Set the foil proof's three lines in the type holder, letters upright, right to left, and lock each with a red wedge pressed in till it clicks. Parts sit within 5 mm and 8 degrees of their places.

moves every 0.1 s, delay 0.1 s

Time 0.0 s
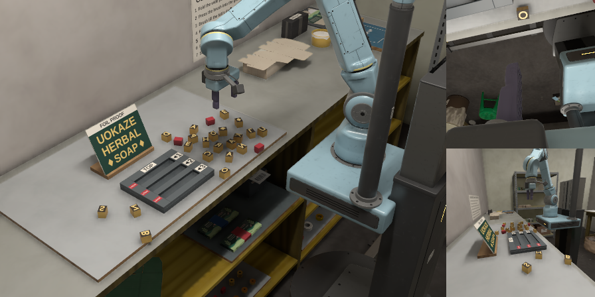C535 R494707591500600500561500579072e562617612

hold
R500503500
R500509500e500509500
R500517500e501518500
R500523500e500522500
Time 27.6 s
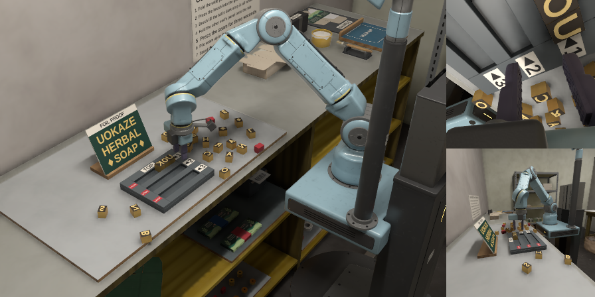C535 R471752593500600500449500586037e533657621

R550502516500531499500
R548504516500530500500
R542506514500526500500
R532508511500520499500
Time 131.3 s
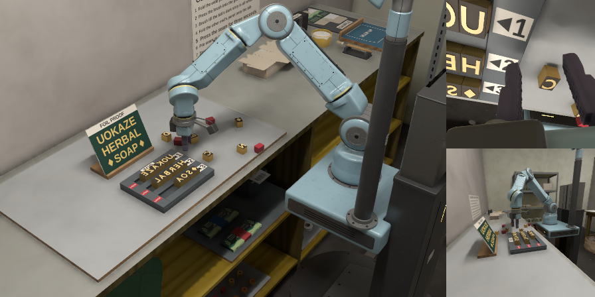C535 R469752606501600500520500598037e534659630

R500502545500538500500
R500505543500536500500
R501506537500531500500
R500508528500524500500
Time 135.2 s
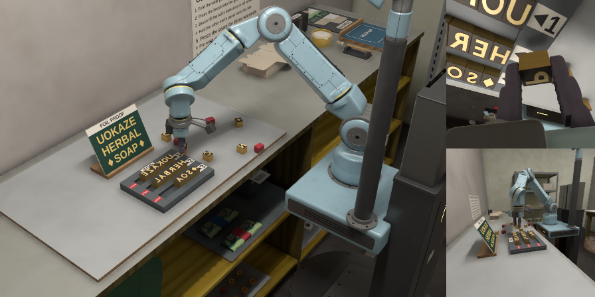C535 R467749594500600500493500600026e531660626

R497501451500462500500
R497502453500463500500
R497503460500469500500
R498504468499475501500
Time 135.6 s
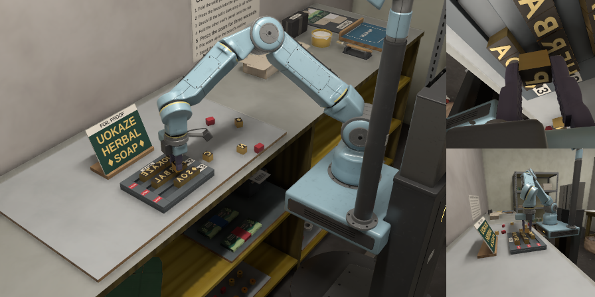C535 R466750573501600501440500580026e525665617

R498504480499484501500
R499502490500492500500
R500500497
R500500499
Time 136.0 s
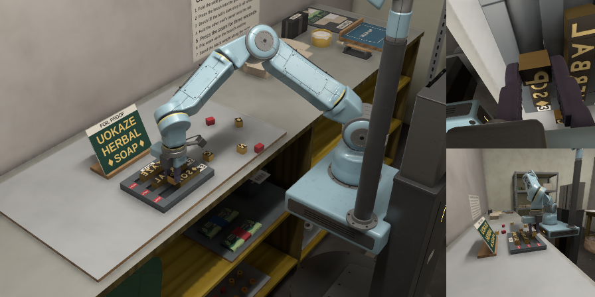C535 R465751563500600500421500562026e521668612

hold
hold
R501505501e497504504
R501511501500499500500
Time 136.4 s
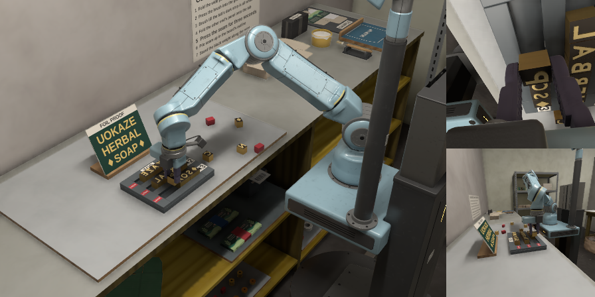C535 R465752563500600500421500561026e521668612

R500512501
R500509500
R501507500
R501507501
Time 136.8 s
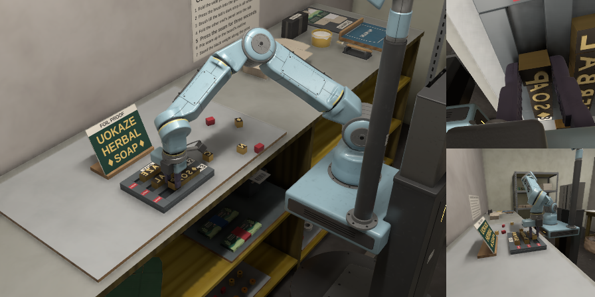C535 R465756563500600500420500561026e520671613

R500506501
R500504501
hold
hold
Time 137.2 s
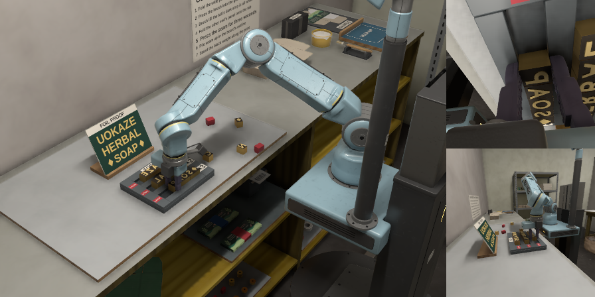C535 R465759563500600500420500561026e519672613

hold
R500500500500500500510
R500500500500500500506
hold
hold
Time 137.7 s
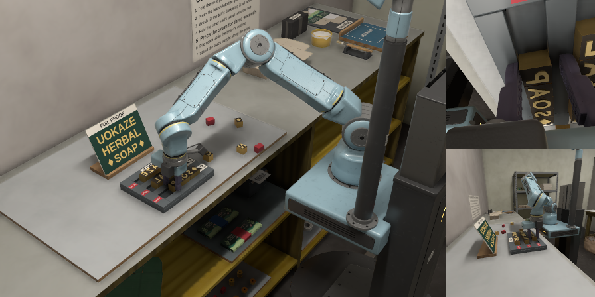C535 R465759563500600500420500561033e519672613

hold
hold
R501494500
R501489500
R503486503500501500500
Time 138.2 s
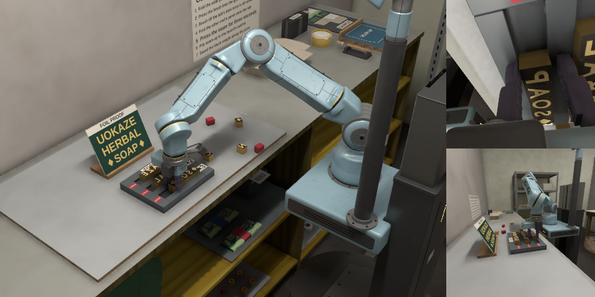C535 R465758563500600500420500561032e519671613

R504488508500502500505
R509491518500503500500
R514495528500505500500
R520498539500507500500
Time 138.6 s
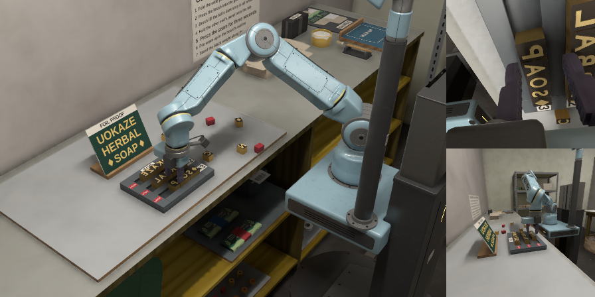C535 R468753567500600500422500563037e523667616

R524499546500508500500
R526499548500509500500e527483531
R526500549500509500500
R526500550500509500500
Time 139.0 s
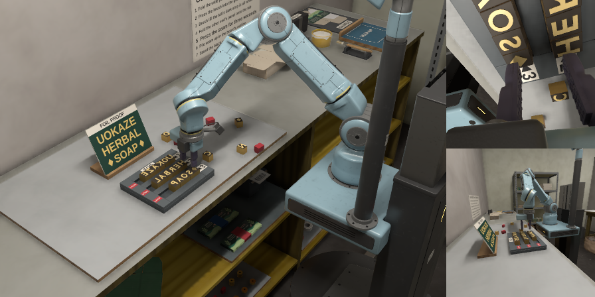C535 R477752586500600500430500572037e533659628

R526500549500509500500
R525500548500508499500
R525500549500509499500
R525500550500509500500e530490521
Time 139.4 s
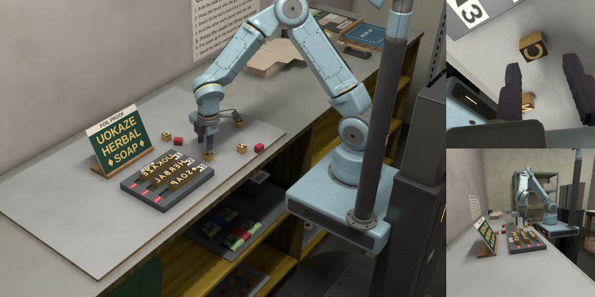C535 R488752607500600500440500580037e546653638

R526500550500509500500e530492520
R525500549500508500500e529493517
R526500548501509500500e529493515
R526502548500509500500
